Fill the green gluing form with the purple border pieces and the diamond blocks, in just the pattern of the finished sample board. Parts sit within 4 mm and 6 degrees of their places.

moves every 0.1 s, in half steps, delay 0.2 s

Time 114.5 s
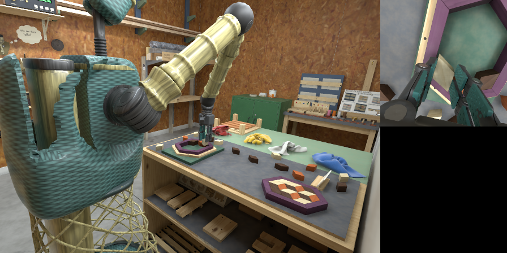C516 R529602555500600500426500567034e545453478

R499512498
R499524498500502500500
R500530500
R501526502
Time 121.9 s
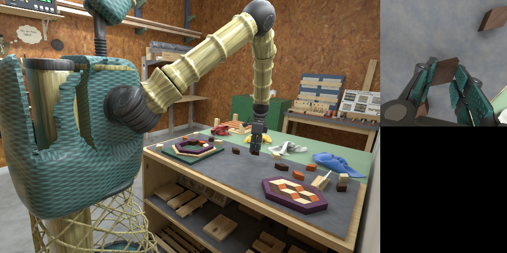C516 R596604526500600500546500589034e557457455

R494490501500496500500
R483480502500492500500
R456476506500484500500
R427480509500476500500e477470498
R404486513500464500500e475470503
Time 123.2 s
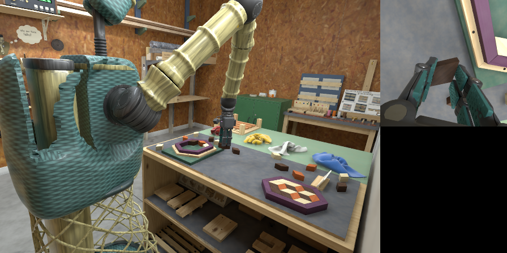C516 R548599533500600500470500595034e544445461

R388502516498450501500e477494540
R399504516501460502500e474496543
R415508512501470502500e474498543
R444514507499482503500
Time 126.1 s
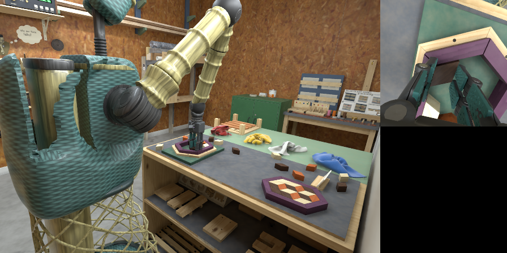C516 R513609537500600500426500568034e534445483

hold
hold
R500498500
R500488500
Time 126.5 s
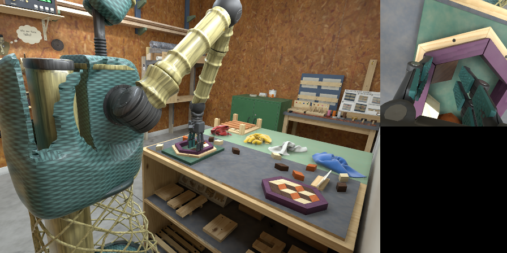C516 R513609537500600500426500568050e534445482

R500480500
R498484501
R498494501
hold
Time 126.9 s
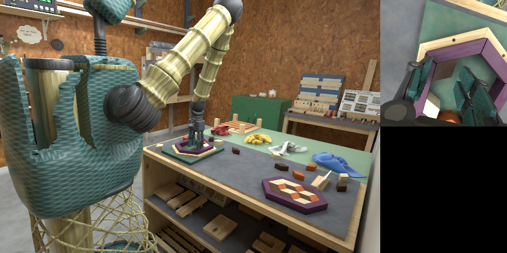C516 R513606537500600500426500568050e534444480

hold
R510494497500500500504
R523488493500502500500e517500472
R550488485500508500500e531504454
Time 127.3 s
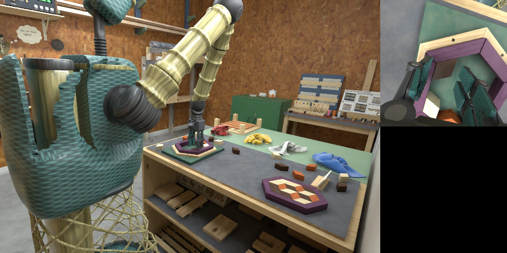C516 R514605537500600500426500568052e535444479

R575494477500512500500e543510442
R598496473500518500500e549514432
R614498469500522500500e549518427
R618498468500526500500e546518429
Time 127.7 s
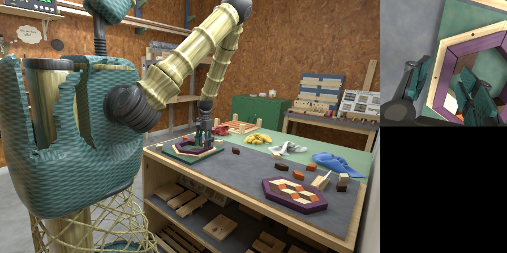C516 R529604532500600500433500574054e544446466

R617500466499528498500e539520434
R617498466499530498500e535520439
R617498466499532498500e530520443
R618498468499532498500e527520449
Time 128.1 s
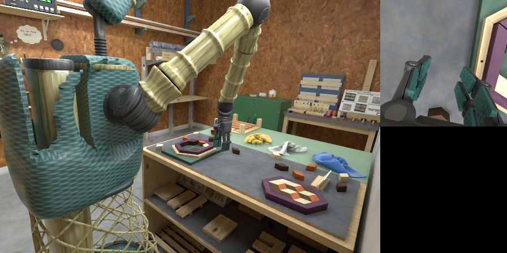C516 R555604525499600500449499586054e554451451

R618500468499532498500e525522455
R618500468499532498500e525524459
R618498468499532498500e525524464
R618498468501530497500e522526467
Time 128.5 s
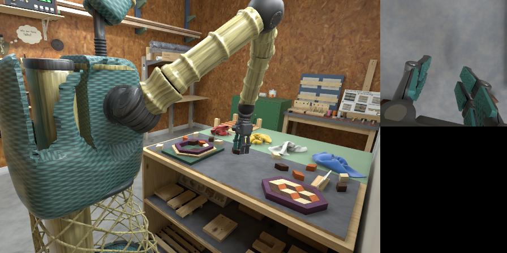C516 R581604517499600500472500596054e560457439

R618498468501528497500e522530472
R618500468499526498500e524534475
R616500469499524498500e524536482
R604506472499520498500e525536488
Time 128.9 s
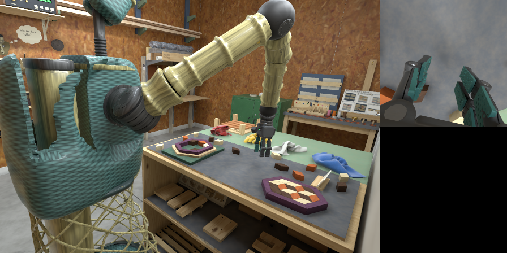C516 R606604510499600500493500600054e566464432

R587512478499516498500
R556518486501510497500
R528518493
R509510500
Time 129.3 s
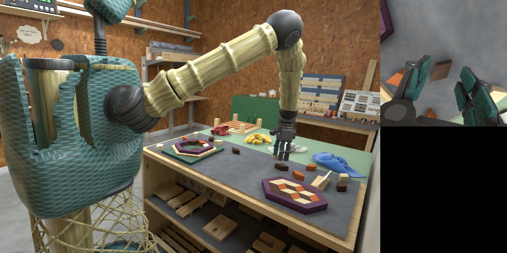C516 R626607504500600500505500600054e571471430

R501502502
R498498501500502500500
R498498501
R497500504500500500500
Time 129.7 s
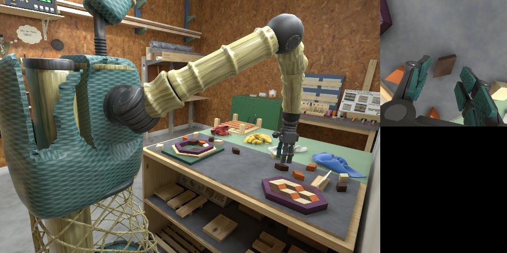C516 R627608504500600500506500600054e571472430

R497502504
R498510501
R498520501500498500492
R499530503
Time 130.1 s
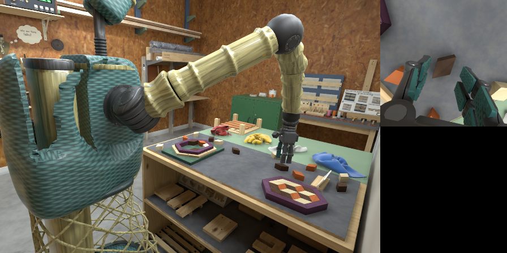C516 R627609504500600500506500600054e571473431

R500532500
R499524498e506514504
R497512499e504510500
R498504501e502504499
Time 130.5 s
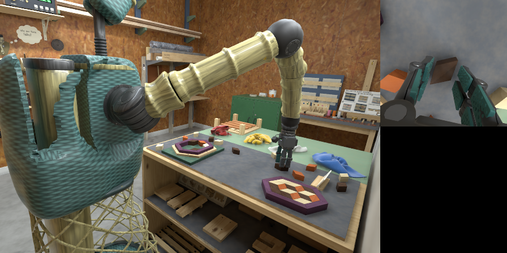C516 R627615504500600500505500600046e573476433

hold
hold
R498498501500500500482
hold
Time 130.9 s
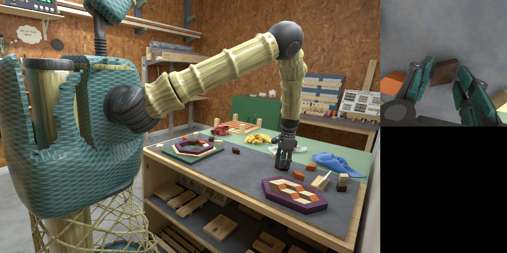C516 R627616504500600500505500600046e573477433

hold
hold
R500496500
R500476500500500500493
R500456500500500500504
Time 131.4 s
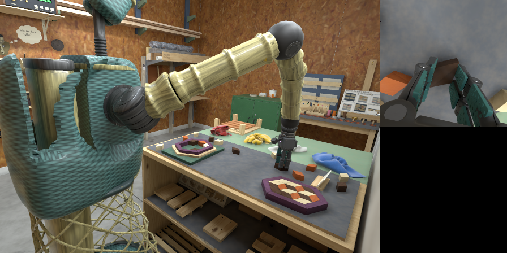C516 R627616504500600500505500600034e573477433

R498440501e484472481
R496440500e484472481
R498462501e490482489
R500488500e498496496
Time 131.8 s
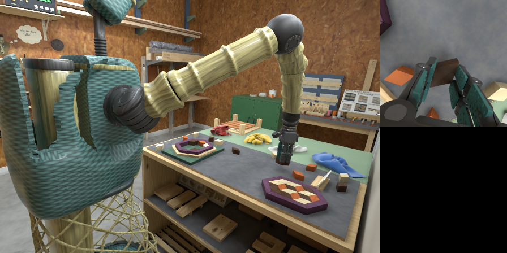C516 R626605504500600500505500600034e570471429

Re500502500
hold
hold
hold
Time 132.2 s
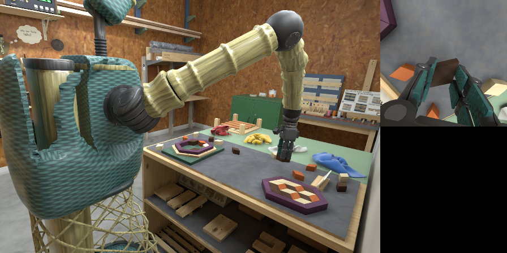C516 R627603504499600500505500600034e570470429

hold
hold
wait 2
R496498502
hold
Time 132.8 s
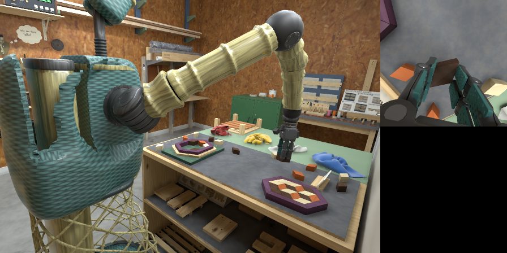C516 R627603504500600500505500600034e570470429

hold
hold
R493488503
R482480509499498498500
R457476516499492498500
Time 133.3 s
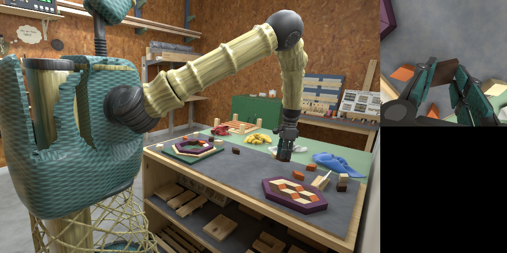C516 R626603504499600500505500600034e569470429

R428478526500488500500e481470502
R406486534500482500500e480468510
R392494539498478501500e477468522
R388498543498474501500e478470528
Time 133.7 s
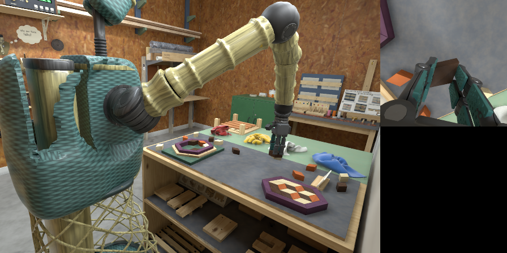C516 R612599510501600500496500600034e565463430

R385500542501472502500
R387498541501470502500
R389498540501470502500e478476537
R388500543499468503500e481482538
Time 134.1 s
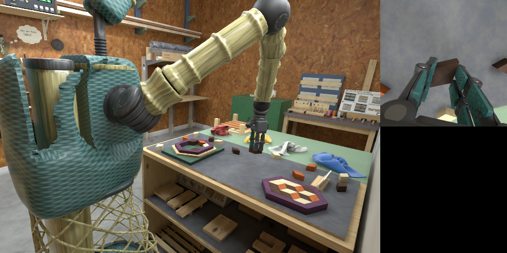C516 R588598519501600500475500597034e559456438

R385500542499468503500e479484544
R387502541500468500500e476484547
R388500543500468500500e476484552
R387500541501470502500e473484555
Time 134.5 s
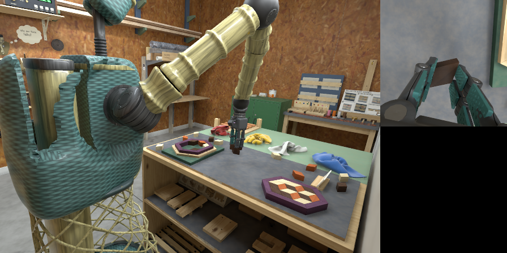C516 R563598528501600500453501588034e554451448

R388500543501472502500e471486559
R388500543501474502500e468488562
R388502543501476502500e465490566
R398504538501480502500e466492563
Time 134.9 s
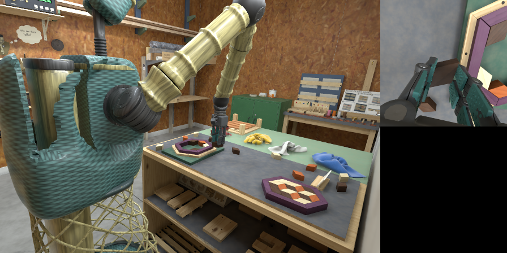C516 R539598537501600500435501576034e547447462

R415508532501486502500e470498557
R444512522501490502500e481502543
R469514513e490506529
R487510506
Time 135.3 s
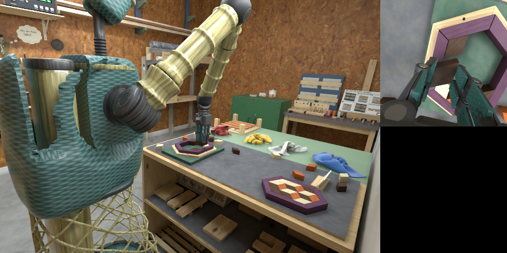C516 R520600545500600500426500567034e539446475

hold
hold
hold
hold
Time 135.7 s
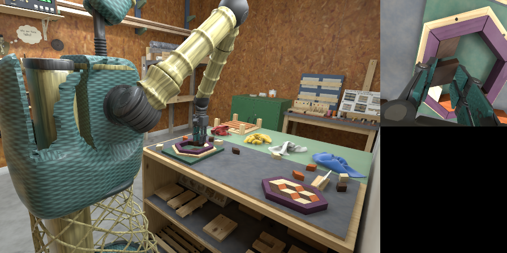C516 R519601545500600500426500568034e539447477

hold
R502500499
hold
R502498499
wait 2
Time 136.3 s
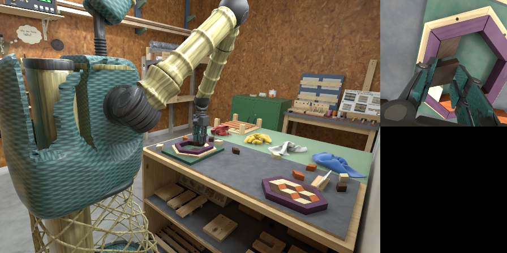C516 R519601545500600500426500568034e539447476

R497514499
R497528499
R498532501
R500524500
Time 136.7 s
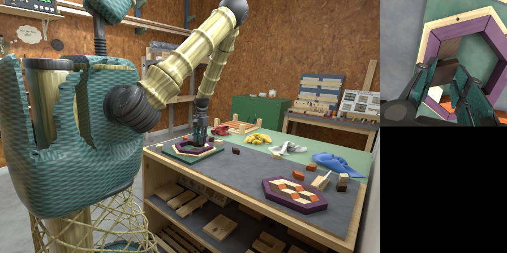C516 R519605545500600500426500568034e539448479

R502516495
R505510491
R504504494
R501502497
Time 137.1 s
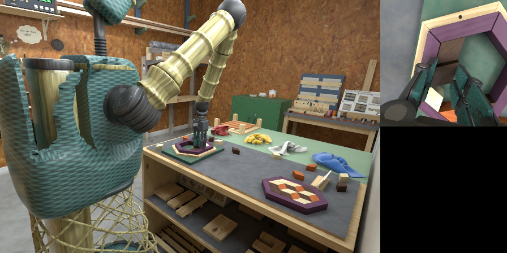C516 R520608544500600500426500568034e538449482

Re503504501
R498500501
hold
R498500501500500500516
